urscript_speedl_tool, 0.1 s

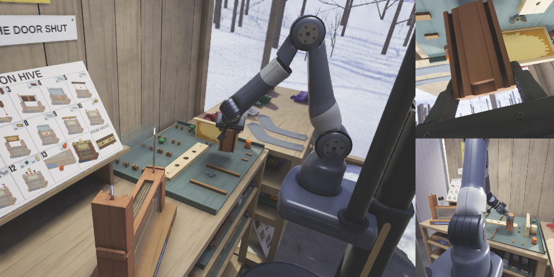R 139 484 1121, 10 66 75, -99 0 13, 66. Base. Camera 639, 4 43 90, 100 -9 0

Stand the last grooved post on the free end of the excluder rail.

speedl(in_tool([-0.009, 0.005, -0.012, 0.00, 0.00, 0.00]), a=5)
rq_move(125)
set_base([0.000, 0.000, 0.00])
